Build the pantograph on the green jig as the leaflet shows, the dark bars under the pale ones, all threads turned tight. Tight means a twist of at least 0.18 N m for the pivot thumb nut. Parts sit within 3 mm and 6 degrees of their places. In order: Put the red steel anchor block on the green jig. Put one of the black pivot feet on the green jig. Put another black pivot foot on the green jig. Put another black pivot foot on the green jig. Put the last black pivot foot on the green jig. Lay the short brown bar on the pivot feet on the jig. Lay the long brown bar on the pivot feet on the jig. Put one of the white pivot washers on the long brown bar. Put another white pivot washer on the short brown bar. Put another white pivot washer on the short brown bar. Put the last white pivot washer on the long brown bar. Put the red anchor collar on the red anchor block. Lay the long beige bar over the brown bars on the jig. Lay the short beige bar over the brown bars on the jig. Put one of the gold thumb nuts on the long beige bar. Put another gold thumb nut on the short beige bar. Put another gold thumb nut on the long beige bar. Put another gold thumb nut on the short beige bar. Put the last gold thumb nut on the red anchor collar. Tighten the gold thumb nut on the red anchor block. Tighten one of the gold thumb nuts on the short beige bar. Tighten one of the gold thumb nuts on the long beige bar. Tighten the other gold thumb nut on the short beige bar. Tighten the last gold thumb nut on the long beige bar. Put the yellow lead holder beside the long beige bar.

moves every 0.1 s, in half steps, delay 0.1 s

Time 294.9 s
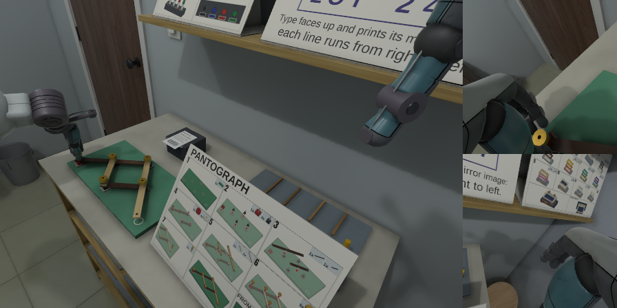C535 R549521296500600500600500507119t521486652i530630654m506630655e565496192 L372635436501600500554500416027t521466653i533418655m509418654e294567344

L500500500i500506500m500505500
Lt500496500m500505500
Lt500498499m500501499
Lt500493498i500503499m499502499
Lt501488497i499506498m499505498
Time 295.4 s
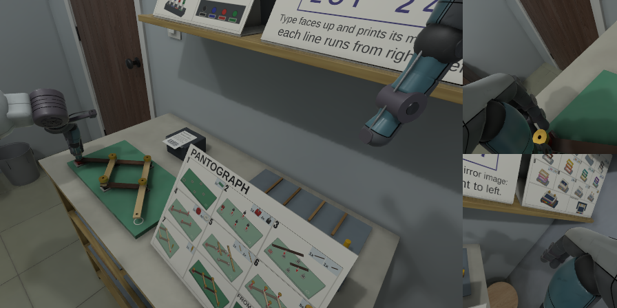C535 R549521296500600499600500507119t521486652i530630654m506630655e565496192 L372635436500600500554500416020t521463653i533423655m509422655e294567344

Lt501486497i499507498m499506498
Li499507498
L500500500500530500500i499508498m500506498
L498502500500572500500e469488437
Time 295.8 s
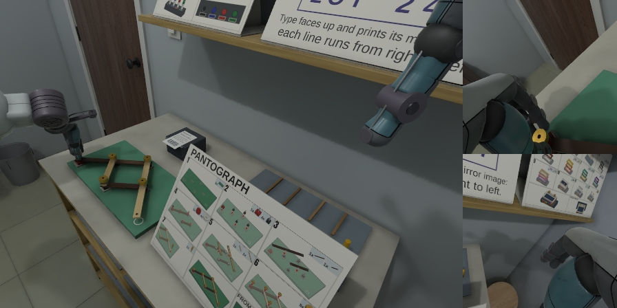C535 R549521296500600500600500507119t521486652i530630654m506630655e565496192 L372636436500600500554500416017t521461653i534424655m508423654e294567344

L496502499500594500500t501489497i499507498
L496500499501596498500t501489497i499506498m500504499e467470430
L498502498500588498500t500490497i499505498
L498502500499578496500t500491497e485452473
